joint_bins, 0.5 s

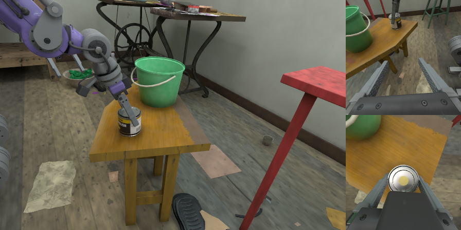R joints 4 28 126 1 54 0, 562 -219 58, 38 -3 -93, -7 -100 1, 71. L joints 15 33 137 59 86 73, 463 118 96, 17 -81 -57, -98 -16 -6, 80. Torso joints 13. Camera 331 -726 409, 53 67 -52, 82 -57 11

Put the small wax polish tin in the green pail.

119 102 78 117 130 150 196 128 128 128 128 128 128 255 128
